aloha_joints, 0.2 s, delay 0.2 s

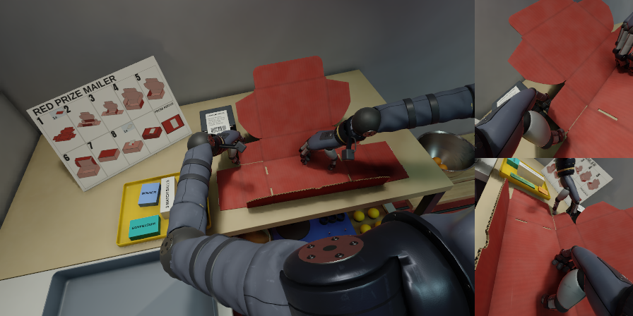R joints 65 27 -95 91 48 -41 31, 528 1 17, 1 0 -100, 67 74 1, 60, tips 14 9 124, 21 85 125, 4 82 125, -13 84 122, -28 86 109. L joints 42 35 -44 67 76 -46 -24, 648 221 26, 4 -21 -98, -84 53 -14, 36, tips 15 -21 124, 21 -72 125, 4 -73 125, -13 -73 122, -28 -75 109. Torso joints 730. Base. Camera 7 307 739, 66 -8 -75, -26 -96 -13
[0.729, 0.616, -0.766, 1.165, 1.330, -0.799, -0.424, 0.38, 0.015, -0.021, 0.124, 0.021, -0.072, 0.125, 0.004, -0.073, 0.125, -0.013, -0.073, 0.122, -0.028, -0.075, 0.109, 1.131, 0.468, -1.660, 1.585, 0.832, -0.709, 0.539, 0.62, 0.014, 0.009, 0.124, 0.021, 0.085, 0.125, 0.004, 0.082, 0.125, -0.013, 0.084, 0.122, -0.028, 0.086, 0.109, 0.730, 0.000, 0.000, 0.000]

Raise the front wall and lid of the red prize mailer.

[0.712, 0.661, -0.758, 1.245, 1.332, -0.818, -0.410, 0.30, 0.015, -0.028, 0.123, 0.021, -0.069, 0.125, 0.004, -0.071, 0.125, -0.013, -0.072, 0.122, -0.028, -0.074, 0.109, 1.107, 0.465, -1.670, 1.559, 0.818, -0.687, 0.536, 0.59, 0.015, 0.013, 0.124, 0.021, 0.084, 0.125, 0.004, 0.083, 0.126, -0.012, 0.083, 0.122, -0.027, 0.085, 0.109, 0.729, 0.000, 0.000, 0.000]
